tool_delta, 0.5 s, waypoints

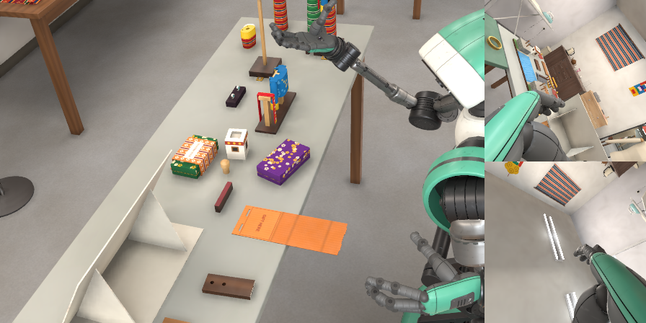R 79 661 1364, -6 -98 -20, -92 13 -36, 96, tips 15 -36 107, 21 130 107, 4 130 108, -13 131 105, -31 126 83. L 173 792 668, -67 -7 74, 74 -16 66, 96, tips 15 12 123, 21 -106 124, 4 -106 125, -13 -107 122, -28 -104 102. Base. Camera 1913, -7 63 77, 99 11 0

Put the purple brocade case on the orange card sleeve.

R542557496502599581500t500500500i500500500m500499501r500500500l500500500 L500500500 B500500500
